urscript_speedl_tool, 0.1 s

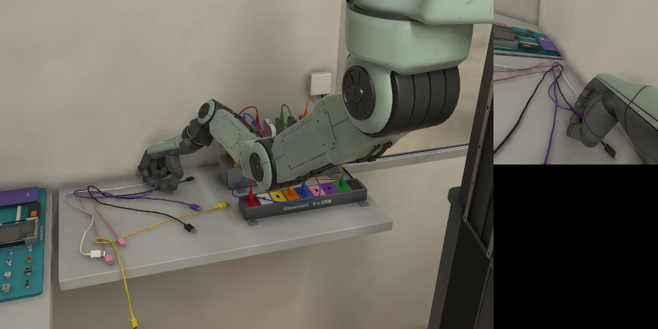R -239 756 1287, -20 97 -16, -85 -9 52, 6, tips 22 38 128, 24 75 130, 8 52 89, -13 48 80. Camera 1612, 0 47 88, 100 1 0

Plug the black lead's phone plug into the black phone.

speedl(in_tool([-0.002, 0.007, 0.009, 0.00, 0.00, 0.00]), a=5)
rq_move(241)
set_thumb([0.000, 0.000, 0.000])
set_index([0.000, 0.000, 0.000])
set_middle([0.000, 0.000, 0.000])
set_ring([0.000, 0.000, 0.000])
